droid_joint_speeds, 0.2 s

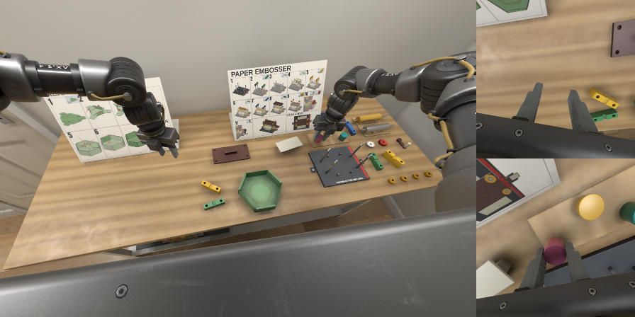R joints 87 41 -124 68 -55 10 -48, 574 -443 43, 1 1 -100, -18 -98 -1, 30. L joints 97 24 -114 103 -68 1 150, 507 187 146, 0 0 -100, -31 -95 0, 40. Torso joints 860. Base. Camera 119 -10 681, 53 -7 -85, -14 -99 0

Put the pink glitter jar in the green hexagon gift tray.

[0.34, 0.11, 0.10, 0.40, -0.32, -0.06, 0.17, 0.77, 0.00, 0.00, 0.00, 0.00, 0.00, 0.00, 0.00, 0.64, -0.001, 0.000, 0.000, 0.00]
